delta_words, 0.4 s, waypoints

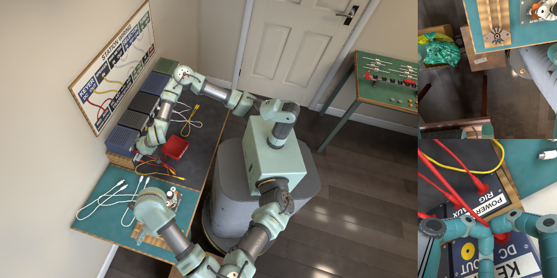R -283 1069 628, -47 87 14, -87 -43 -24, 0, tips 0 -4 131, 12 4 132, -7 2 130. L -118 880 219, 0 100 0, -6 0 100, 142, tips 0 82 147, 71 -41 147, -71 -41 147. Base. Camera 1190, 4 83 56, 100 -5 0

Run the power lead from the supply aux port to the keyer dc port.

R left 2 down 1 tipaway 0 open 21t500522480i472486470m524488472 L left 1 tipaway 0 B500500500
